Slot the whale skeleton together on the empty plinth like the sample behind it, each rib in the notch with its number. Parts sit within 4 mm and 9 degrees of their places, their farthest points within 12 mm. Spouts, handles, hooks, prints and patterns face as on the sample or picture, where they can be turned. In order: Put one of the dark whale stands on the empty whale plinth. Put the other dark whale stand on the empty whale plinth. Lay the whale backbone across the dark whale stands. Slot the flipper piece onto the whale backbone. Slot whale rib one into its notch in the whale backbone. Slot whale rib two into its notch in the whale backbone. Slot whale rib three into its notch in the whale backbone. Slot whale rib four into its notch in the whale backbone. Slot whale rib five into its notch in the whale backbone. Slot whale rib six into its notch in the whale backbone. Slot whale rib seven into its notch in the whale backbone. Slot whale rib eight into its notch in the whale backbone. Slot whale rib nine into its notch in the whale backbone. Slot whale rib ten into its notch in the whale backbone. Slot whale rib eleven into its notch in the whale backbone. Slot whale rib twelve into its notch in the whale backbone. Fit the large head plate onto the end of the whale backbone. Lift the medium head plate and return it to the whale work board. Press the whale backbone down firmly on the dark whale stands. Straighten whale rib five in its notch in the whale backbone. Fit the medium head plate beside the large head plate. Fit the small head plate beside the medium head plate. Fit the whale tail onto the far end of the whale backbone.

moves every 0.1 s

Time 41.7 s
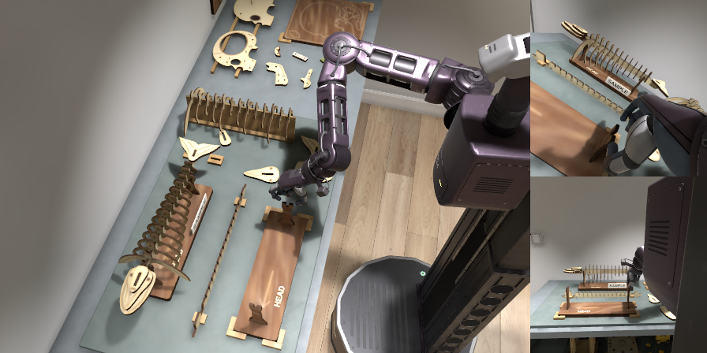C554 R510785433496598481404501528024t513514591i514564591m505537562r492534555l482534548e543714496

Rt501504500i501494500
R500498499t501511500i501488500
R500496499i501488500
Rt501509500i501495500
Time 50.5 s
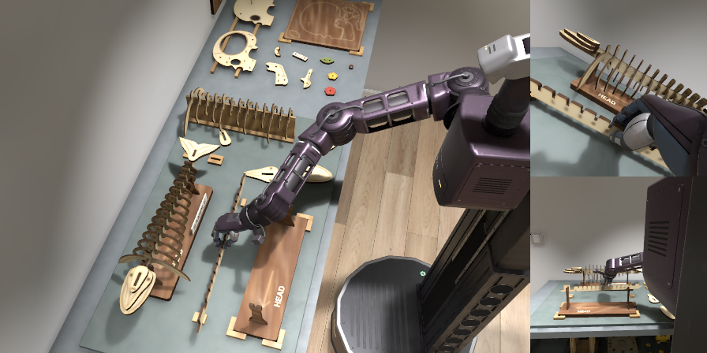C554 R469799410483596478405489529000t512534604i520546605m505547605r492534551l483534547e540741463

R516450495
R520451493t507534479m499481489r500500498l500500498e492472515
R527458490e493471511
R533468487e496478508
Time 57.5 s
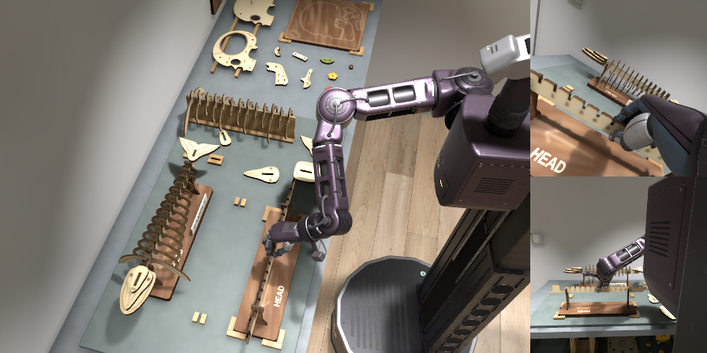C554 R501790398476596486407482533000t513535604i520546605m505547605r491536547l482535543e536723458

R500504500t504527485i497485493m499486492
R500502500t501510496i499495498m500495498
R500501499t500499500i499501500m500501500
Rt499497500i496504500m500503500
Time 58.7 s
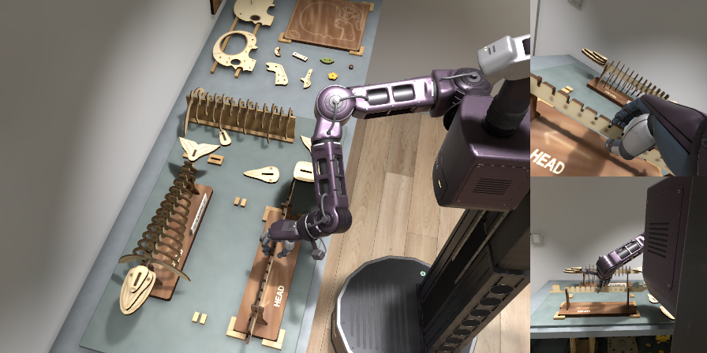C554 R501788399477596486407482533020t513523604i520556606m506555605r492533556l482533547e536720458

R501468499499500500500r500501500e498474504
R502465499497498498500r500500498l500500501
R500465500495497496500l500500502e500475515
R499473501495496496500e501475512
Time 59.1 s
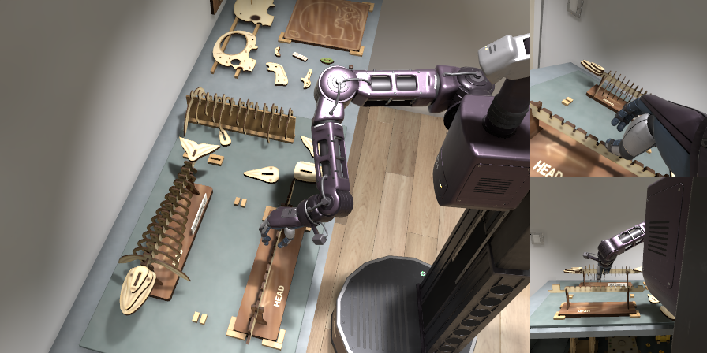C554 R500773398480596480406487531020t513523604i520556606m506555605r492534556l482533549e535710462

R500483500497497497500e502479508
R501492499
hold
hold
hold
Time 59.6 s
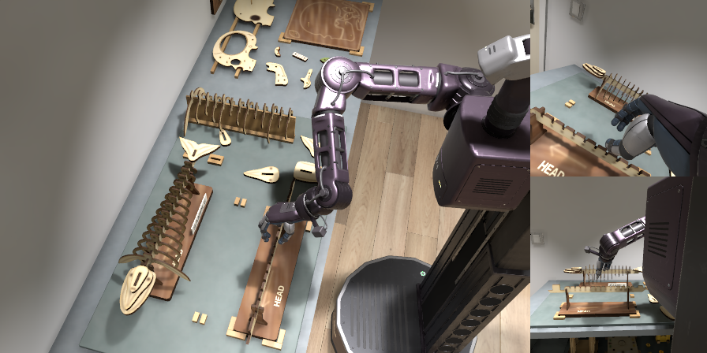C554 R501770398483596479405489529020t513523604i520556606m506555605r492534556l482533550e536704464

R501500500
B500499501
B502495510
B506487526
B510477544
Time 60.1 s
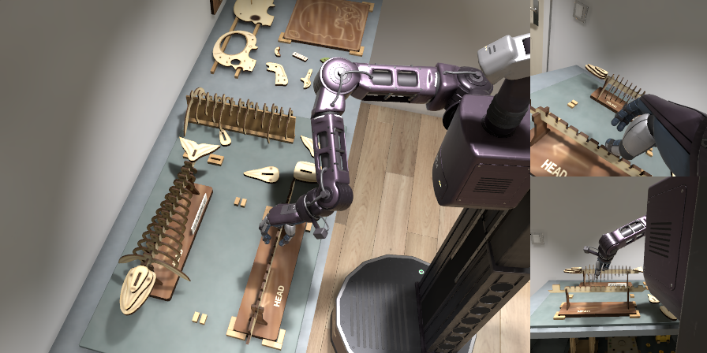C554 R501770396483596478404489526020t513523604i520556606m506555605r492534556l482533550e534705463

R499501502499500499500 B513470557
B515467564
B515468563
B513471557
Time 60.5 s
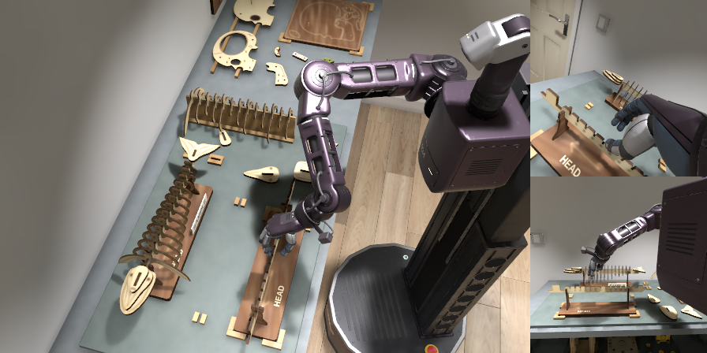C554 R502770389488596475401490509020t513523604i520556606m506555605r492534556l482533550e523705460

B510477546
R502499498 B506485530
hold
hold
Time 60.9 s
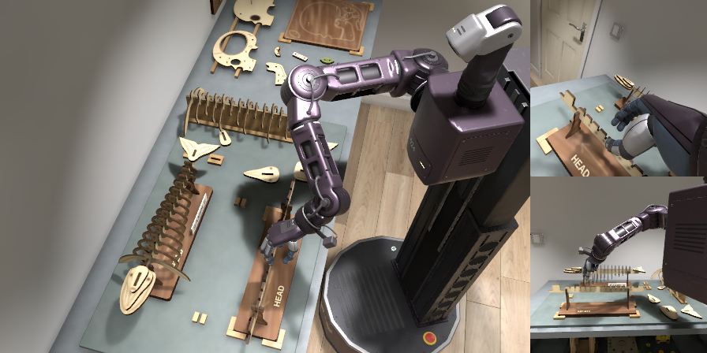C554 R503770384491596474400490499020t513523604i520556606m506555605r492534556l482533550e517705457

hold
hold
hold
hold
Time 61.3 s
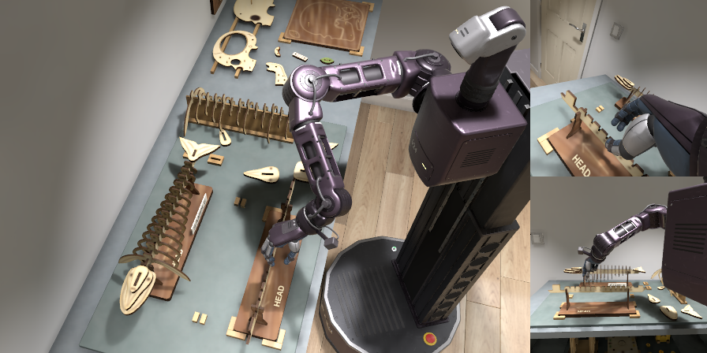C554 R503770384491596474400490499020t513523604i520556606m506555605r492534556l482533550e518705457

hold
hold
hold
Rt500495501i500506501m499496497
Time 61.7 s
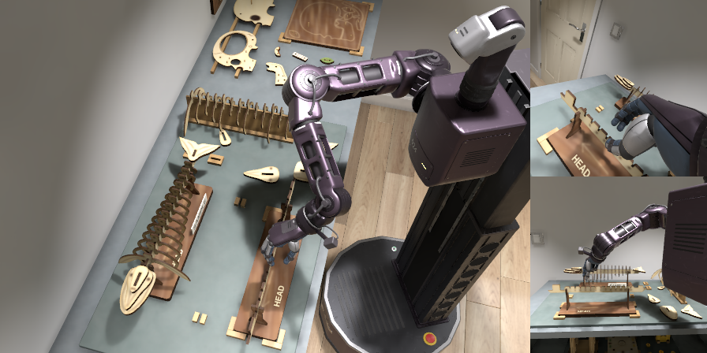C554 R503770384491596474400490500020t513523604i520556606m506555605r492534556l482533550e518705457

Rt500484502i498518502m499485485
Rt500473501i497528500m499481470
Rt500472498i495527497m500487466
Rt500480497i495517496m500495474
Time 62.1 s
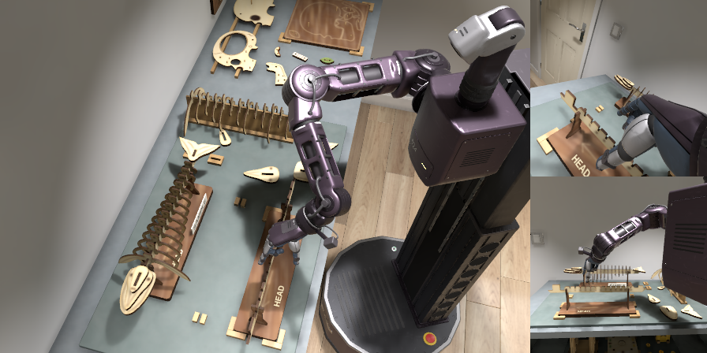C554 R503770384491596474400490499052t513496605i516585606m504537573r492534556l482533550e518705457

Rm501500486
Ri498503499m501500493
Ri499502499
hold
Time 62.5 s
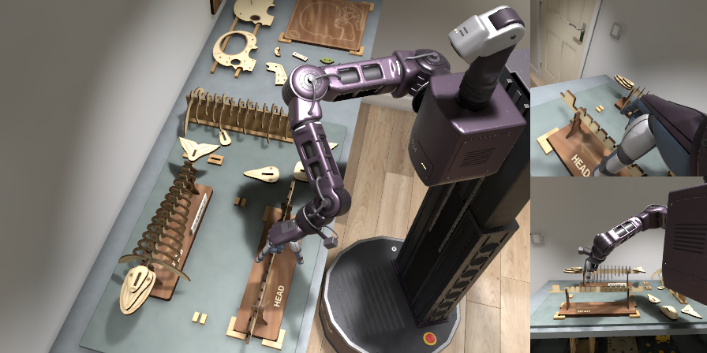C554 R503770384491596474400490499060t513490603i513588604m506537563r492534556l482533550e518705457

hold
hold
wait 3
R500499506t500507501i500493501e500496502
R499499513500501500500t500516501i500483501e499491508
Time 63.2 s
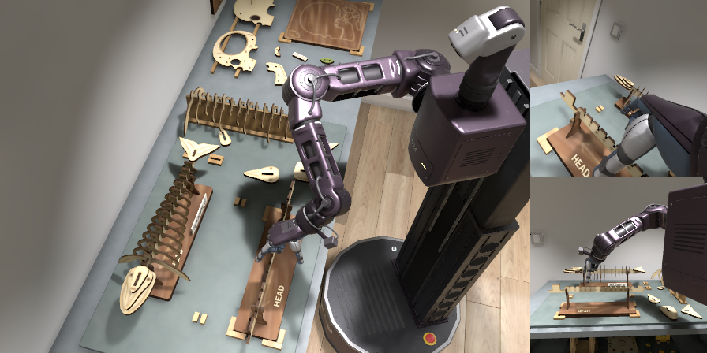C554 R503770385491596474400490500059t513491603i513587604m506537562r492534556l482533550e517704458

R497499525501503500500t500516501i500484501e498486516
R495499536501504500500t500513500i500486500e496487526
R493499545501505500500t500512500i500487500e495490535
R492499550502505499500t500514500i500487500e496490540
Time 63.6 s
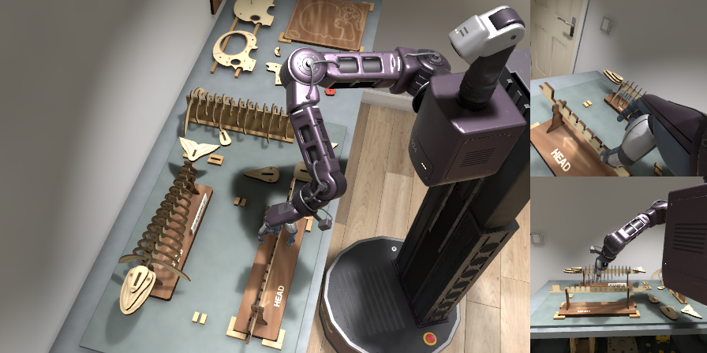C554 R501770396489596475401490504034t513507604i513570605m506537562r492534556l482533550e516699468

R492499551502505499500t500513500i500488500e501482536
R493499550502505500500t500510500i500489500e503481535
R493498550502505500500t500509500i500496500e504488539
R492499551502506499500t500503500i500496500e505493544
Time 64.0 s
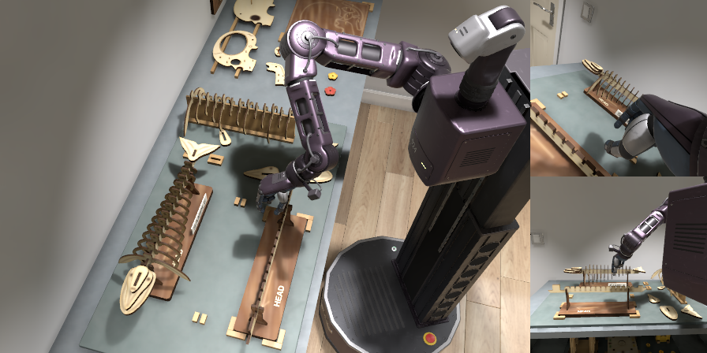C554 R498769418488597478401490511013t513521605i513556605m506537562r492534556l482533550e517693484

R492499551502506499500t500504500i500497500
R492499551502505500500t500500499i500499500
R492498551502505500500t500506498i500494498m500500499r500500499l500500499
R493499550502505500500t500502500i500498500m499500500l500499500
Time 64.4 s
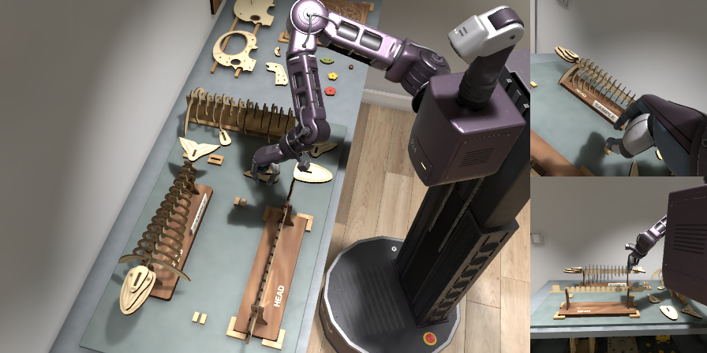C554 R493769443487597481402491519007t513525604i513552605m506537562r492534556l482533550e521693504

R492499549501505500500t500506499i500495499m500500499l500500499
R491499550501505499500t501508498i501493498m500500497r500500497l500500498e523511549
R490499550502505499500t500498501i500502501m500500501r500500501l500500501e526518549
R488499549502505500500t499497501e529525547
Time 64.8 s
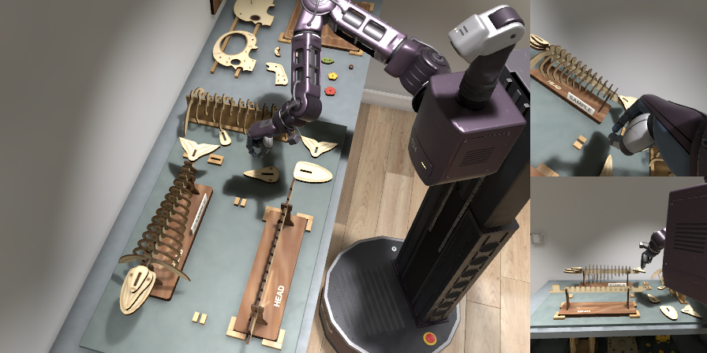C554 R489769464487598483404492525000t513532603i514546604m505537560r492533554l482533548e530697524

R484500549501504500500t499495502m500500502r500500502e532529543
R480500548501503500500e531526536
R477501546501503500500e527519528
R474501544e522515520
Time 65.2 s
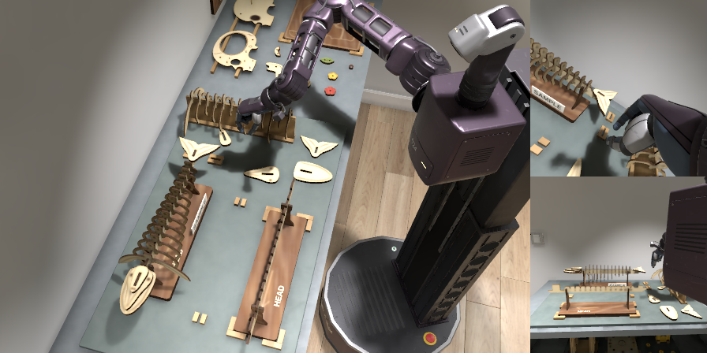C554 R481769484487598485405492530005t512527605i513552606m505537562r492533556l482533550e543707539

R471502541
R469502540
R467502539
R467502539501501501500
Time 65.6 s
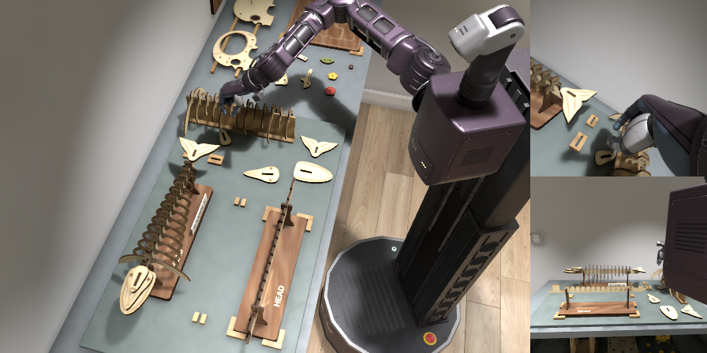C554 R468770502487598485405492531005t512527605i513552606m505537562r492533556l482533550e547710543

R467502539
R466501539
R466501538e486499489
R467502538e481498485
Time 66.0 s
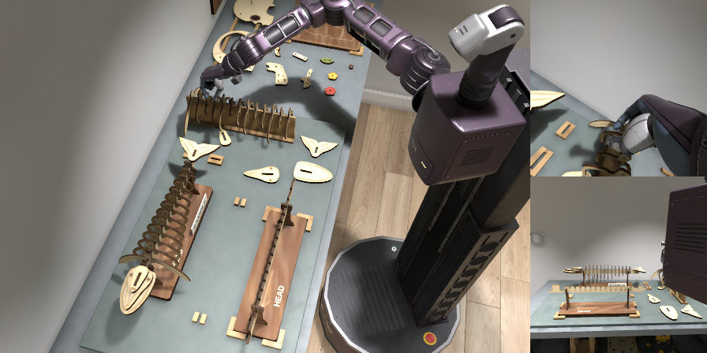C554 R454771519487598486405492531005t512527605i513552606m505537562r492533556l482533550e543710540

R466501538e479504482
R469503536e476511479
R476511527
R484519516
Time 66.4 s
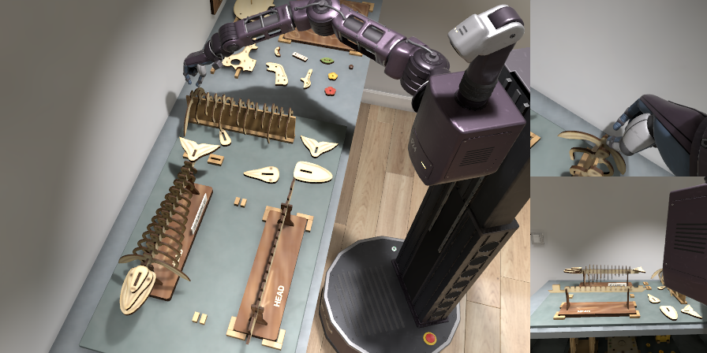C554 R441774534486598486405491531005t512527605i513552606m505537562r492533556l482533550e535714532

R493525506
R499526501
R501521499
R501515498
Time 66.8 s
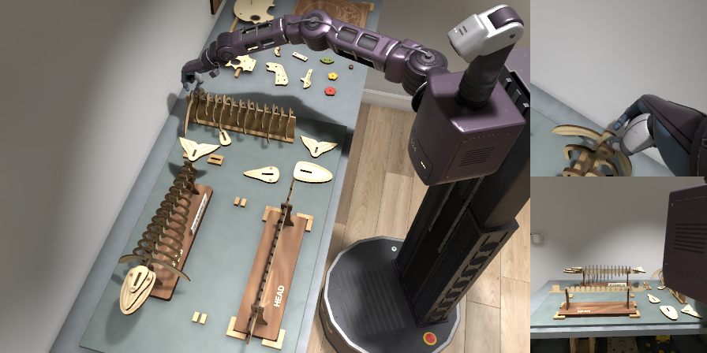C554 R439784536486598486405491531005t512527605i513552606m505537562r492533556l482533550e531722527

R502508499
hold
hold
hold
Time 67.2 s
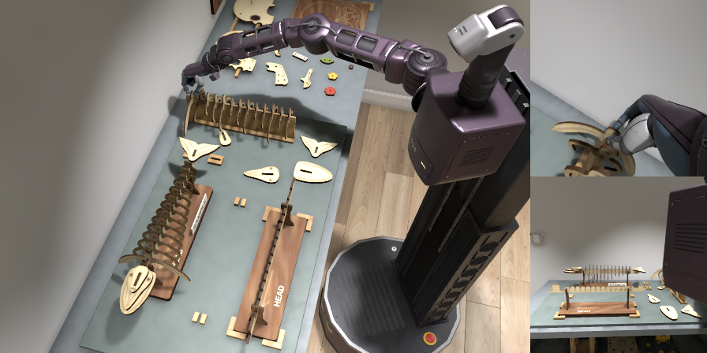C554 R439786536486598486405491531004t513528605i513552606m505537562r492533556l482533550e531723527

hold
R502499498
R503498498t500498500
R503498498
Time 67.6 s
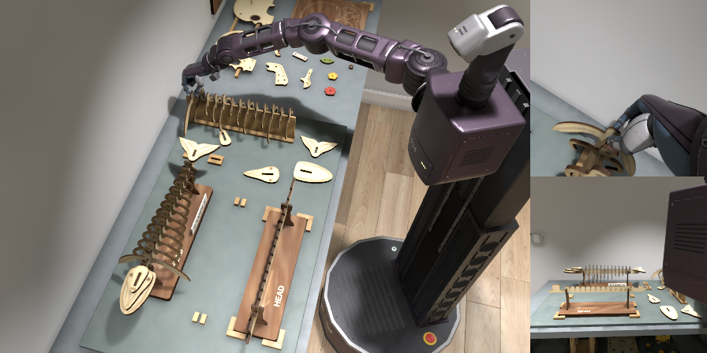C554 R439786536486598486405491531004t513528604i513552606m505537562r492533556l482533550e531723527

hold
Rt500497500
hold
Rt500496500
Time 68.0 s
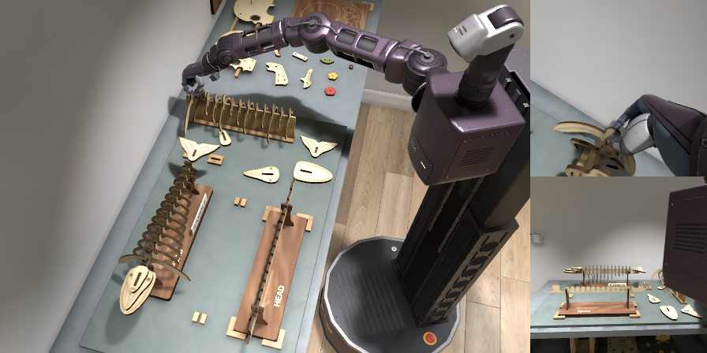C554 R439786536486598486405491531004t513528604i513552606m505537562r492533556l482533550e531723527

hold
hold
Rt500496501
hold
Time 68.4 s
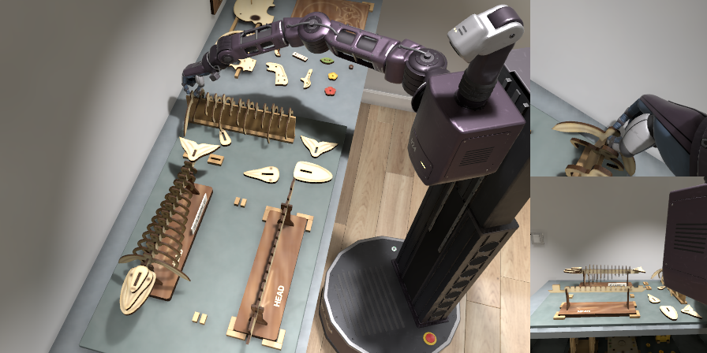C554 R439786536486598486405491531004t513528604i513552606m505537562r492533556l482533550e531723527

Rt500496501
hold
hold
hold
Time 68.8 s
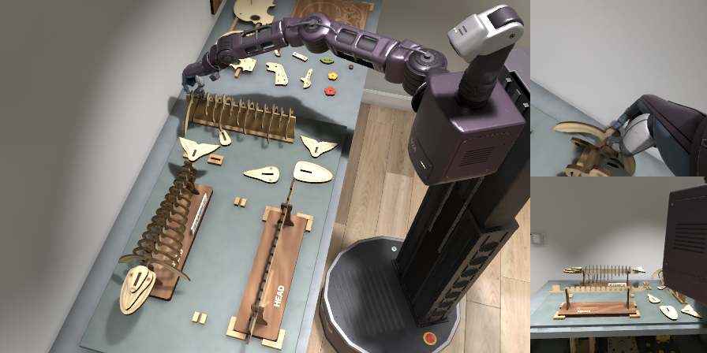C554 R439786536486598486405491531005t513526604i513552606m505537562r492533556l482533550e531723527

hold
R501499499t499503501i500494500
Rt500504500
Rt500505500i501493500
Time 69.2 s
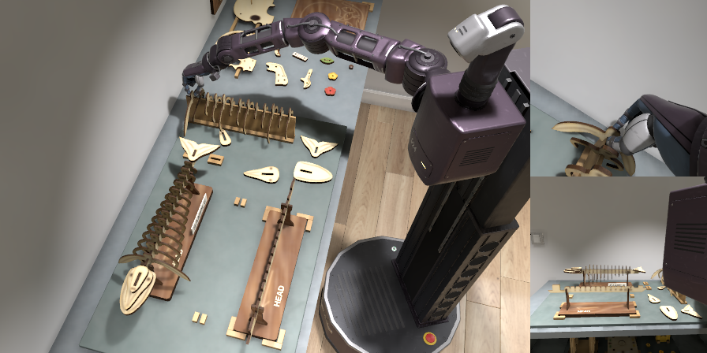C554 R439786536486598486405491531002t512528605i513548606m505537562r492533556l482533550e531723527

R501499499t500506499i501494499
Rt500505500i501495499
Rt500502500i500497499
Rt501504498i501493498r500500499l500500499
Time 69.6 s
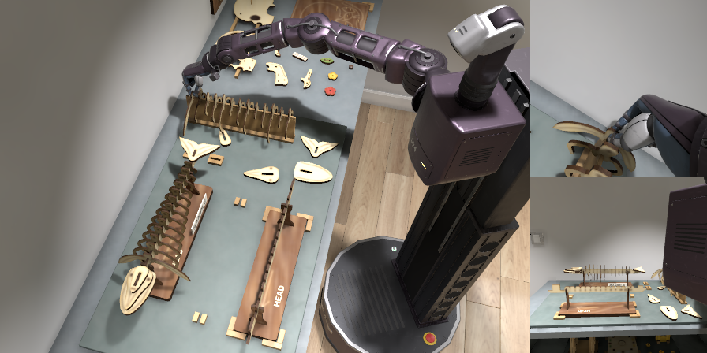C554 R439786536486598486405491531000t513531605i514545606m505537562r492533556l482533550e531723527

R501498499t501509496i502489496m500500497r500500498l501500498
R501493499t501511496i502487495r500500497
R502486499t501511496l501501498
R502476499t501512496m500500497r500500497l501500498
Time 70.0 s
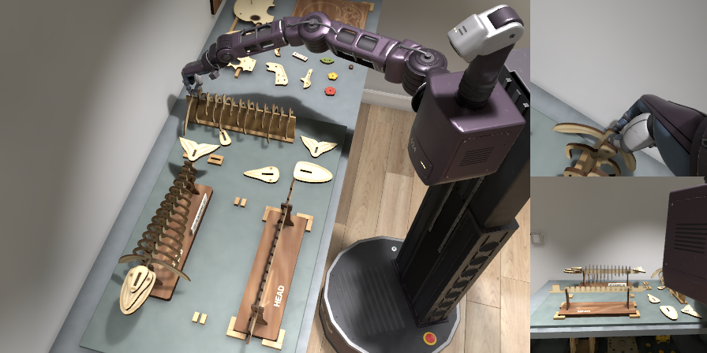C554 R439784536486598486405491531000t513531604i514543605m506537560r492533553l483533548e531722528

R502468499
R502458498m500500497r500500498l500500498
R503451497500499500500m500500497r500500498l500500498e507474508
R508449492500497500500e512473512
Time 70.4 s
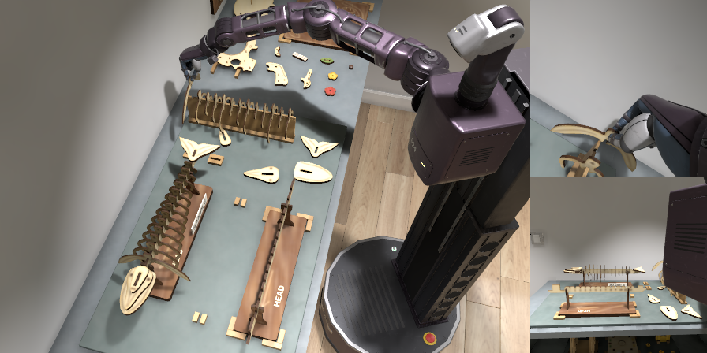C554 R439768535486598486405491531000t512531604i514543605m506537556r492533551l482533546e534713531

R514455484500494500500m500500498r500500498l500500498e517477515
R524472473500488500500t502512496m500500498r500501498e523486520
R531487464500484500500e524493521
R535496459499482500500
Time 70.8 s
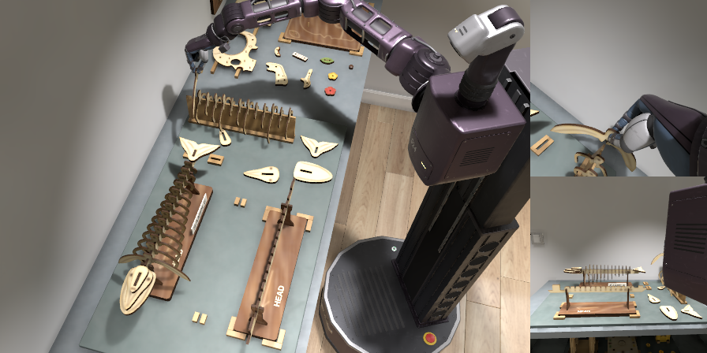C554 R448755526488598485402490517000t513532604i514543605m506537554r492534549l482533544e542706539

R535500458499482499500m500501499r500501499l500501499
R535500457500482499500
R535500457500482500500
R536500457500481500500
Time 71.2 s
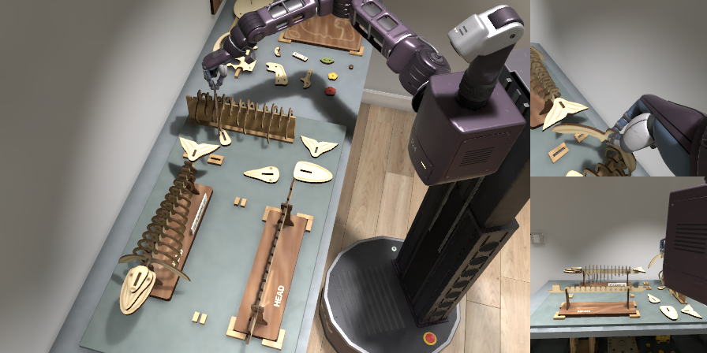C554 R462755508492598482401490491000t513532604i514543605m506538553r492535548l482534543e550707545

R536501457499481499500r499501499l500501499
R534500457499481499500
R534500457500481499500e504498502
R533501456500482499500
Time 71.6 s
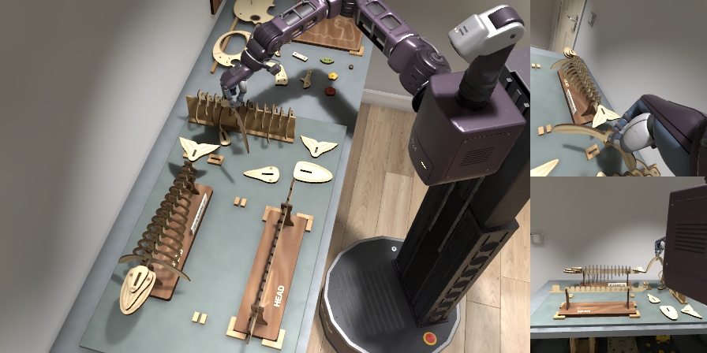C554 R476755491498598481407491465000t513532604i514543605m506538553r491536547l482535542e553708547

R530500454499483500500
R527500452499483500500
R524500450500484499500
R520500448500485499500e477490483
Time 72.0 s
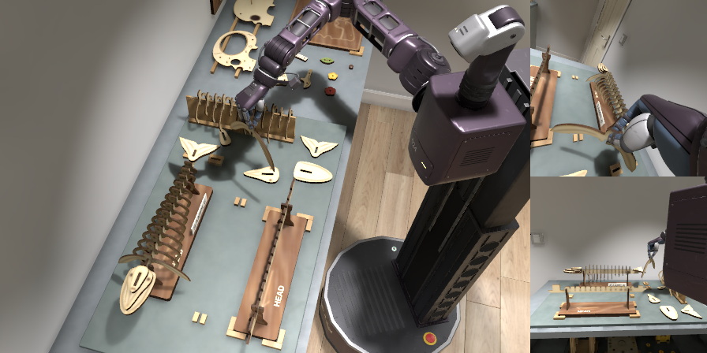C554 R488755472502598481417491444000t513532604i514543605m506538553r491536547l482535542e549706544

R516500447500485500500e473488478
R512500447499487500500e471489474
R509500446499488500500e469491469
R506500446500489500500e469492465
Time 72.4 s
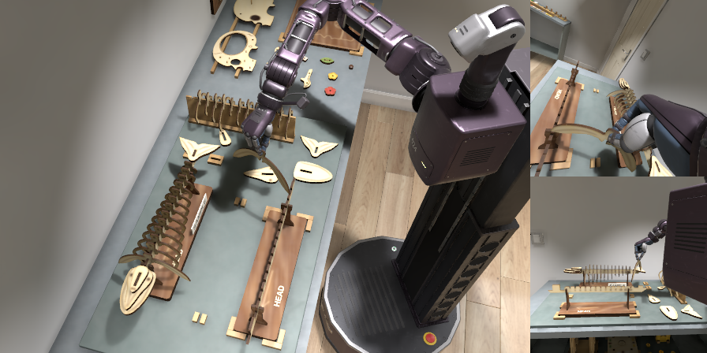C554 R493755450506598481430491429000t513532604i514543605m506538553r491536547l482535542e537701533

R505499446500489500500e470493462
R505499446499489500500e472495459
R505500446499489500500e475496458
R505500446499489500500
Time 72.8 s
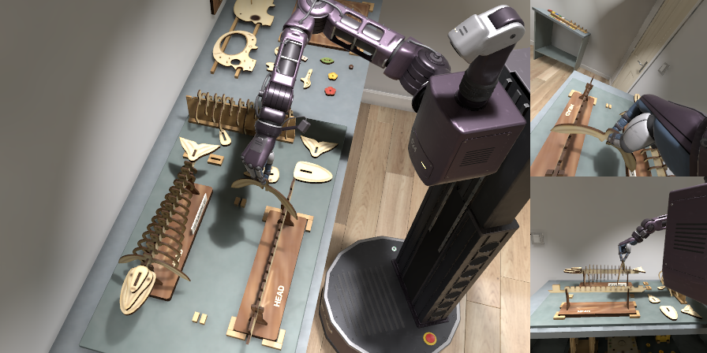C554 R495755428510598483442491419000t513532604i514543605m506538553r491536547l482535542e525699516

R505499446500489500500
R505499446500489500500
R506500446500489500500
R506500446499489501500e489505453
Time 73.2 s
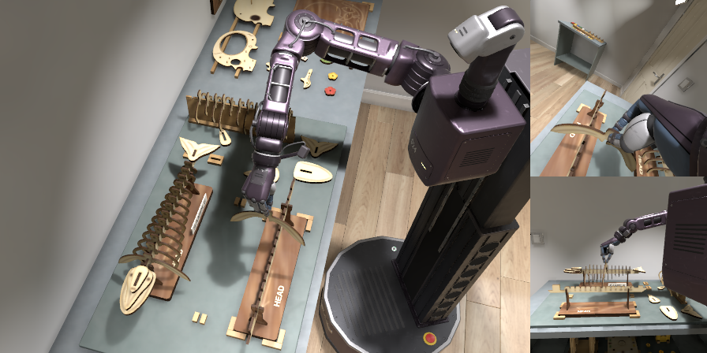C554 R496755405513598485456492411000t513532604i514543605m506538553r491536547l482535542e517701496

R505501447499490501500
R502507450499492500500
R498514453500494500500
R494521459
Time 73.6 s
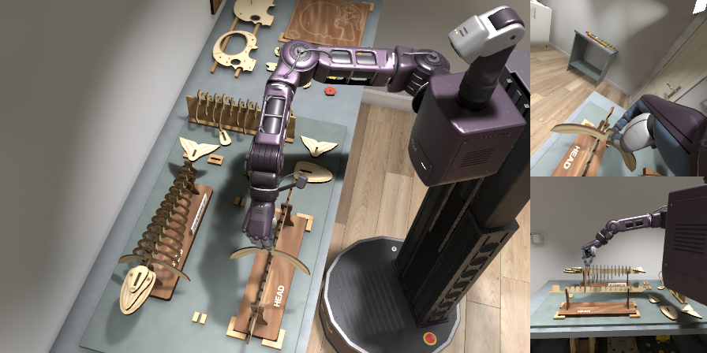C554 R497758384515598486468492406000t513532604i514543605m506538553r491536547l482535542e514707476

R492525463499499501500
R491527467
R491526471
R493521478
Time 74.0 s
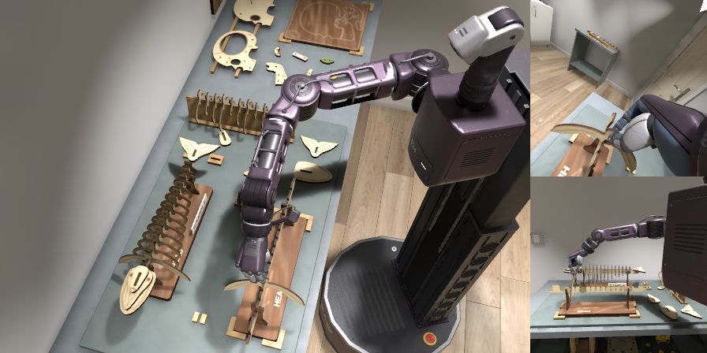C554 R493769370515598486469491405000t513532604i514543605m506538553r491536547l482535542e516718460

R495513486
R497506494
hold
hold
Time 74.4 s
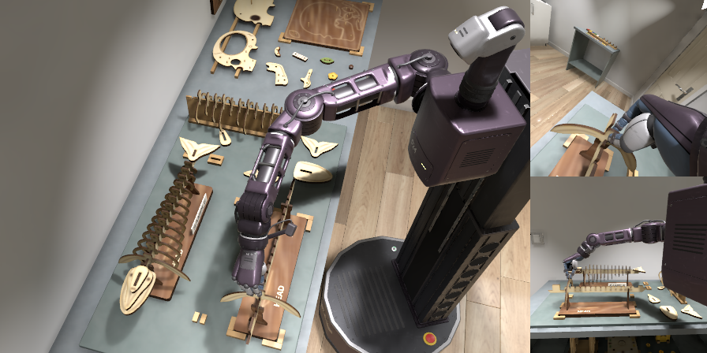C554 R492773366515598485469491406000t513532604i514543605m506538553r491536547l482535542e518721455

hold
hold
hold
R500500501
hold
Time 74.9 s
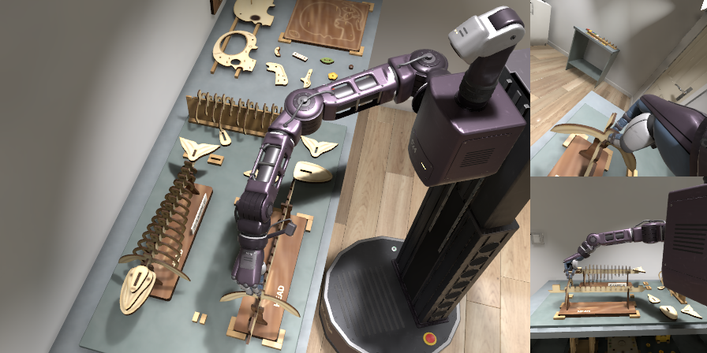C554 R491773366514598485469490406000t513532604i514543605m506538553r491536547l482535542e518721455

hold
hold
R500501499503501499500
R499503499506501498500t503512496i502490496r500501500
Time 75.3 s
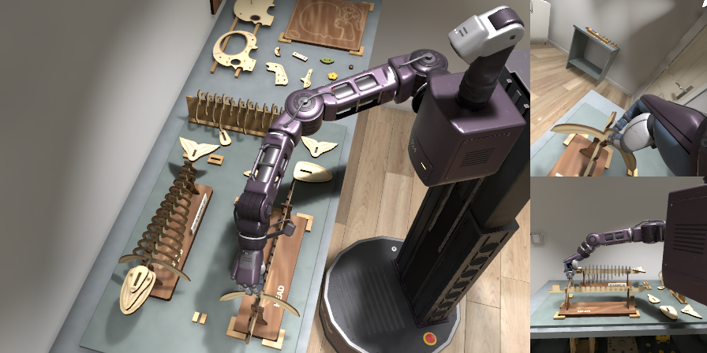C554 R491773367515598486468492406000t513532604i514543605m506538553r491536547l482535542e518721454

R500503498e504504490
R501502499e502506498
R501502500e501506500
R501503500
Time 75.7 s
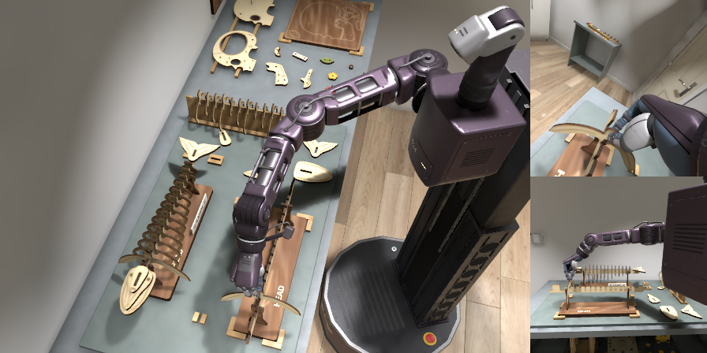C554 R491774366516598490468496406000t513532604i515544606m506538553r491536547l482535542e519723452

R502505500
R502505500
R501506500
R501506500
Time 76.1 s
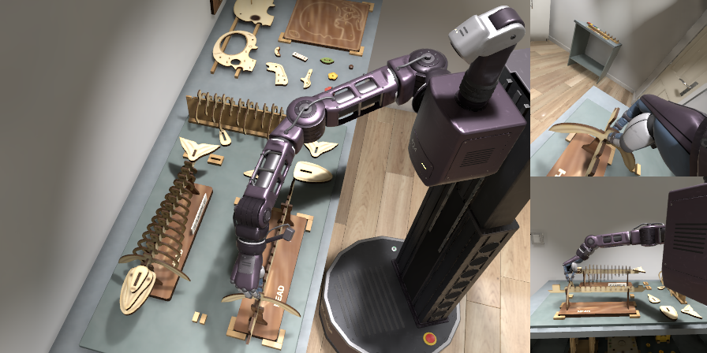C554 R491777366516598490468496406000t514532604i515544606m506538553r491536547l482535542e519725452

hold
hold
hold
R500504500500501500500t502516493i502483493l500500501
R500505501t503519492i503481491
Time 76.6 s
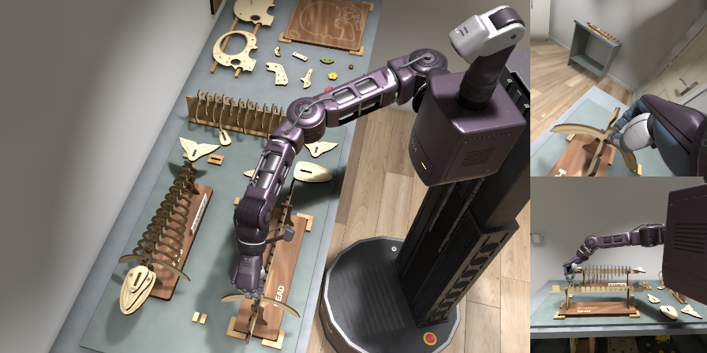C554 R491777366516598490467496406000t514533604i515544606m506538553r491536547l482535542e520726452

R500506501500501500500
R500506501i503480490
R500507501i504481491
R501508501
